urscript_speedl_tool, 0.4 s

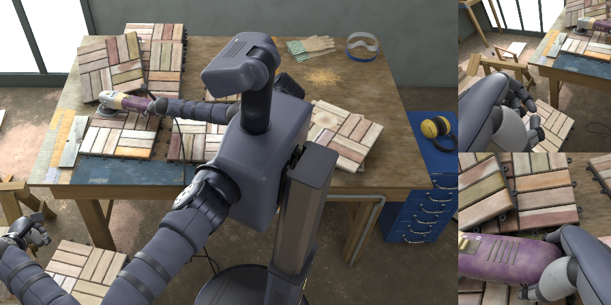R -338 1311 1392, -65 75 16, 39 14 91, 36, tips 13 13 127, 20 72 125, 4 57 125, -12 58 122, -28 60 109. L -487 1056 633, 35 88 31, 66 0 -75, 0, tips 18 -37 106, 19 -56 108, 6 -44 74, -10 -40 66, -21 -39 60. Base. Camera 1380, 0 75 66, 100 -1 0

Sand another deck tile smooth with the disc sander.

speedl(in_tool([-0.130, 0.028, -0.128, -0.08, 0.01, 0.11]), a=5) # right
rq_move(198) # right
set_thumb([0.000, 0.000, 0.000]) # right
set_index([0.000, 0.000, 0.000]) # right
set_middle([0.000, 0.000, 0.000]) # right
set_ring([0.000, 0.000, 0.000]) # right
set_little([0.000, 0.000, 0.000]) # right
speedl(in_tool([0.000, 0.000, 0.000, 0.00, 0.00, 0.00]), a=5) # left
rq_move(255) # left
set_thumb([0.000, 0.000, 0.000]) # left
set_index([0.000, 0.000, 0.000]) # left
set_middle([0.000, 0.000, 0.000]) # left
set_ring([0.000, 0.000, 0.000]) # left
set_little([0.000, 0.000, 0.000]) # left
set_base([0.000, 0.000, 0.000])
